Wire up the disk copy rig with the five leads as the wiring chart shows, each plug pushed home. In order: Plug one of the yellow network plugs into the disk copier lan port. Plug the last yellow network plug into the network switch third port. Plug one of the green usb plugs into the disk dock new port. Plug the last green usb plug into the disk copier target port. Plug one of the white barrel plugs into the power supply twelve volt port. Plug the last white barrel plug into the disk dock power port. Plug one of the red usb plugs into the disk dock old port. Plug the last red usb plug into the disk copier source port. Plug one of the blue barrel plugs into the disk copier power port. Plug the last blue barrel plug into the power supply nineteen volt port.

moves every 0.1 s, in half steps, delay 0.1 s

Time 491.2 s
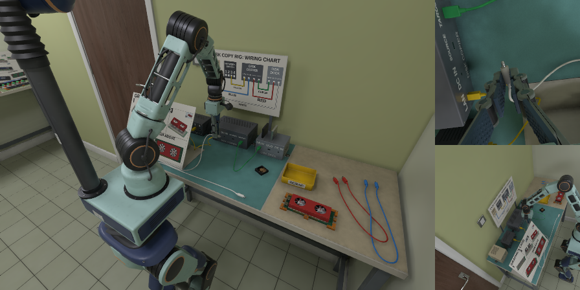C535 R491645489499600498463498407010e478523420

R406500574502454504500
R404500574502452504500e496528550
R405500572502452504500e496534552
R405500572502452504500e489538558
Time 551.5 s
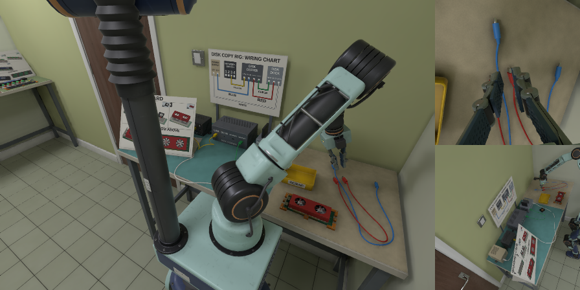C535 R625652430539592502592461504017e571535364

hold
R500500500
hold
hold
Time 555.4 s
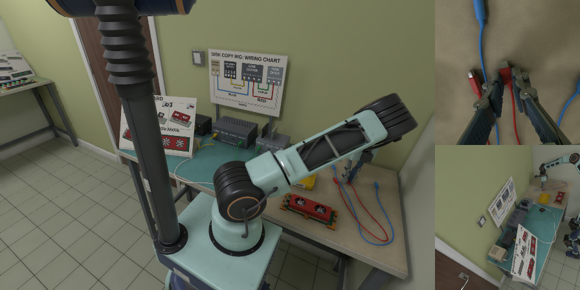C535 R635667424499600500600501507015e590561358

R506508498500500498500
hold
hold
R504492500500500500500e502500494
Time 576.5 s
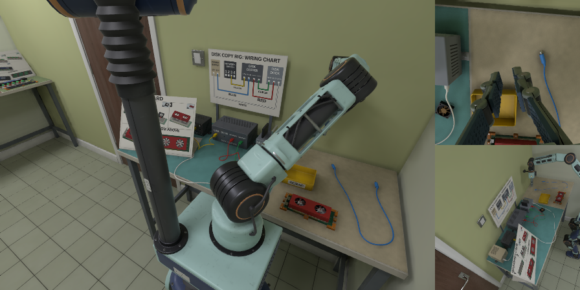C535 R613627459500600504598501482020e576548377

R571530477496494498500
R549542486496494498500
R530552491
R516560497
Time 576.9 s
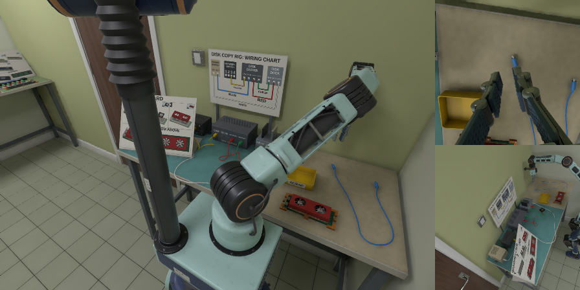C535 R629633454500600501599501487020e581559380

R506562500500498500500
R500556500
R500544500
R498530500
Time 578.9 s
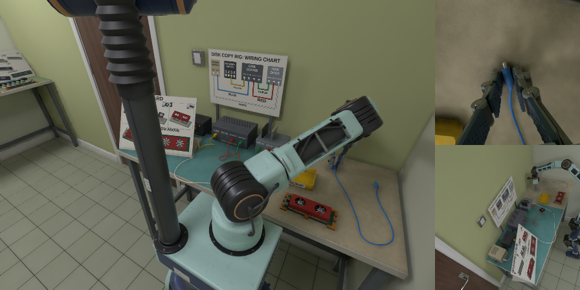C535 R631667448500600500600500492020e587570376

R500504500500500500480
hold
hold
hold
hold
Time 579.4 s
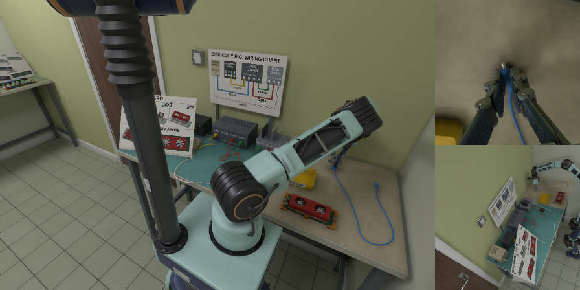C535 R631667448500600500600500492011e587570376

hold
hold
hold
R502490500
R500474500
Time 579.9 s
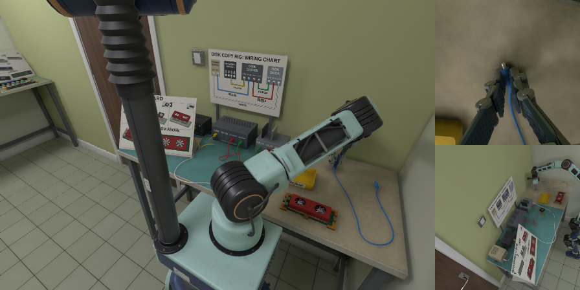C535 R631667448500600500600500492010e587570376

R498452502
R498434502
R500414500500502500500
R494402498
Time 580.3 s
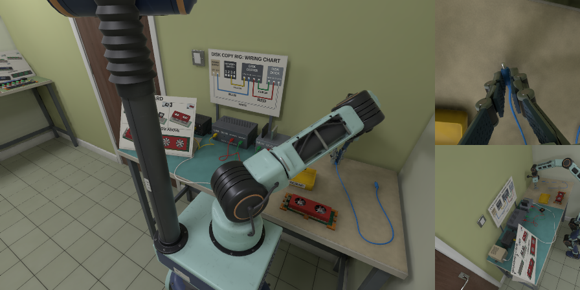C535 R631658448501600500600499492010e586565375

R480406497500502500500e485454485
R462420498500504500500
R442438495498506500500
R422456492498508502500
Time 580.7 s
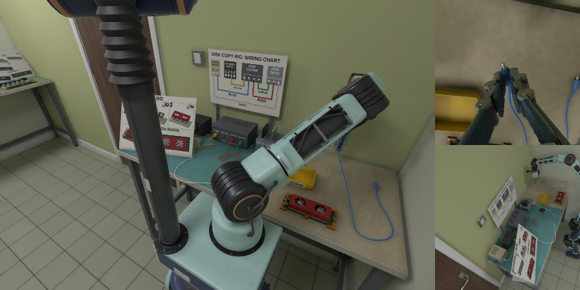C535 R626638448501600501599499489010e582554372

R402476491500508502500
R390490491500508502500
R380498492500510502500e463446476
R382500494500510502500e465454484
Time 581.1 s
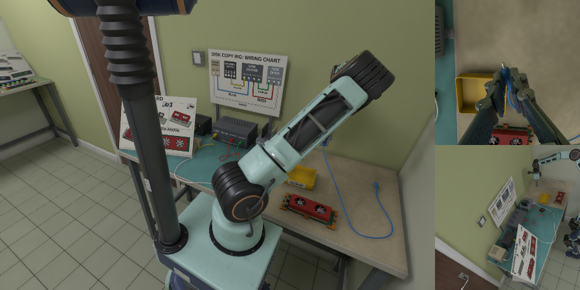C535 R606632446502600500599498483010e574539366

R384500503500510502500
R383500512500510502500
R385500527500510502500
R390500537500510502500e468490533
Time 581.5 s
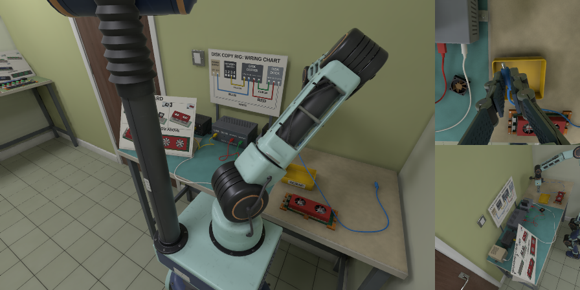C535 R581632446502600500597499476010e565530365

R392500549500510502500e474500543
R393502557500510502500
R395502563500510502500
R397502563502510502500
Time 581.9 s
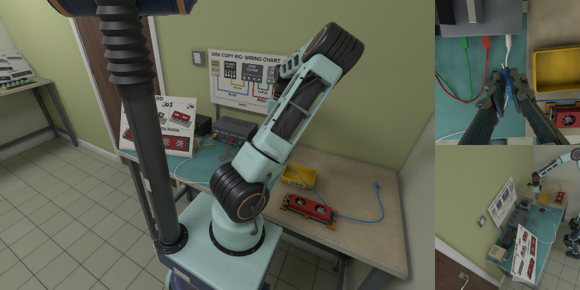C535 R558632456501600500595499468010e558529375

R397500563502510500500
R397498563502510500500e463520560
R397500563502510500500e463524562
R397502561502510502500e457526562
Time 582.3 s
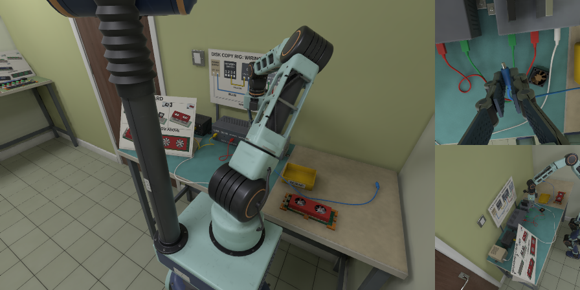C535 R535632469501600499592499461010e550532389

R395500561502510502500e451530564
R399502561502508500500
R407506558502508500500
R419514552502508500500
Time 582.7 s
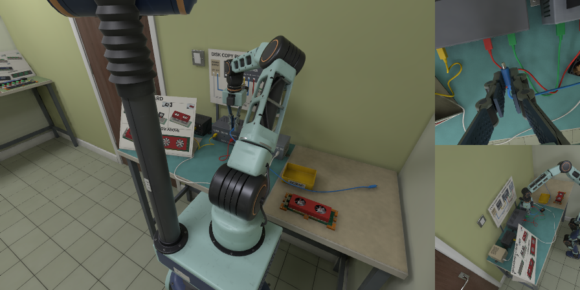C535 R513632483501600500589499455010e539539403

R438526545502508500500
R456538536
R477550529502502500500
R493558522502502500500e497538524
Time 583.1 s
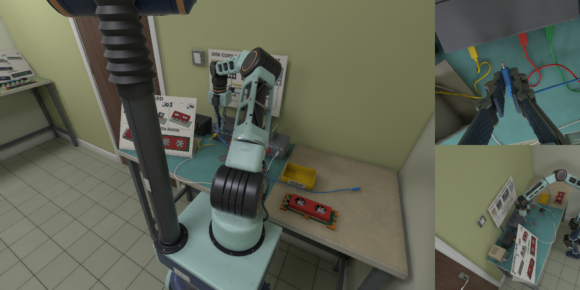C535 R499638493501600499587499450010e529548413

R503562516
R507562514
R508554510
R506542508
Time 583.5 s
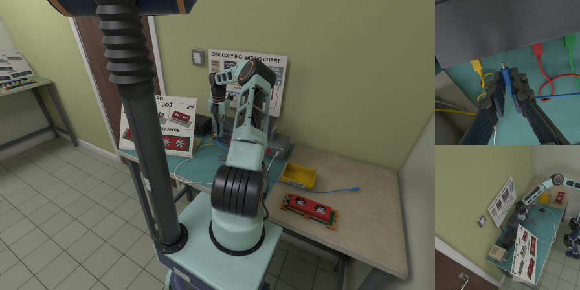C535 R498651497501600500586499449010e528556418

R504528506500502500500
R502518504
R502510502
R502502500502500500500
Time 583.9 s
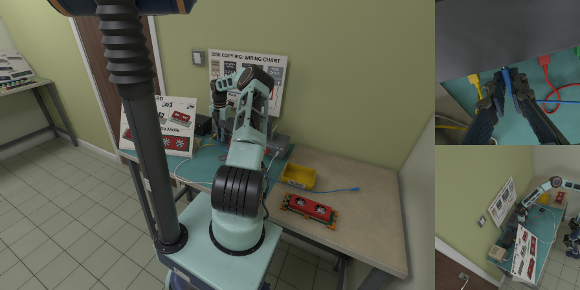C535 R499658498501600500586499448010e528560420

R500500500
hold
R500500500
R502498500
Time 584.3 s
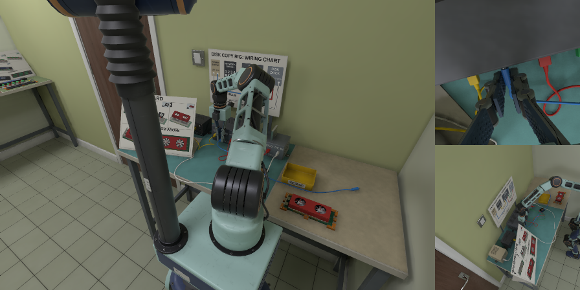C535 R499658498501600501586500448010e528560420

R506494502
R508494506
R508498510500500502500
R507500512
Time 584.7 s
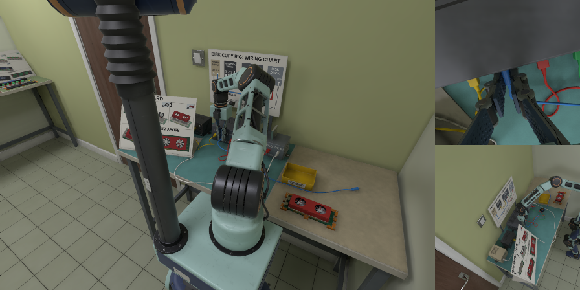C535 R501657499501600500586500448010e528560420

R507500512
R511502519
R513502521
R513502523502500498500
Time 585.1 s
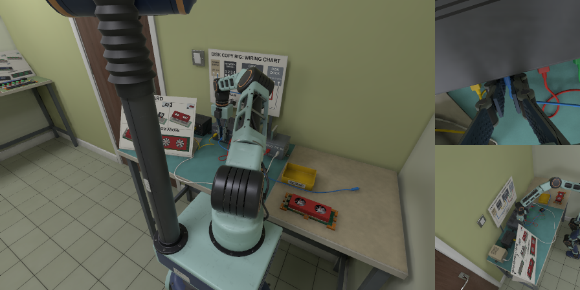C535 R501657500499600499586500449010e528562421

R513502523
R507502514
R507502512
R502502504
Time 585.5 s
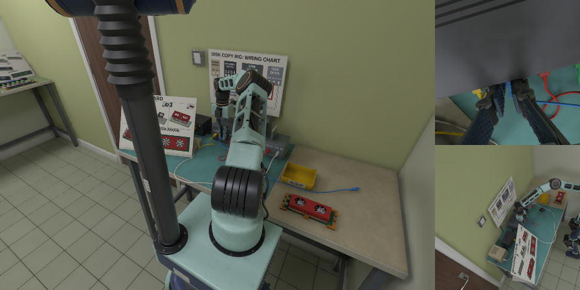C535 R502657502500600498586499449010e527564422

R498502498
R498502496
hold
hold
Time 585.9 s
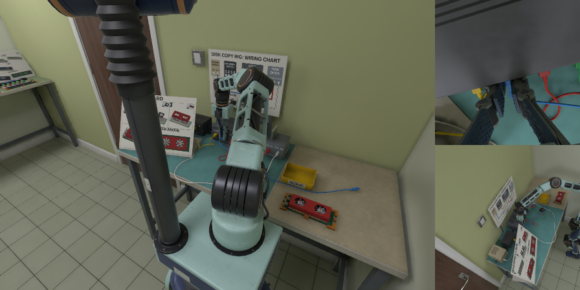C535 R502657501500600501586500448010e528562421

R500500500498500500513
R502500502
R502500502500500500500
R500496500
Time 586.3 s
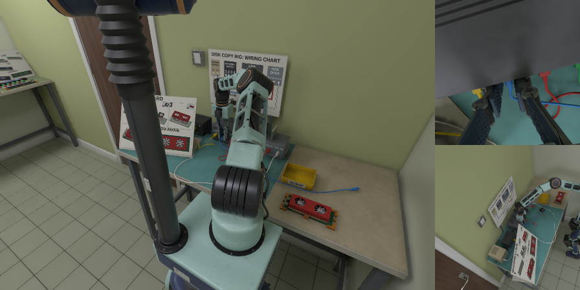C535 R502657502500600500586500449023e528562421

R498480498
R496464496e506486492
R498462494e506484490
R500468494
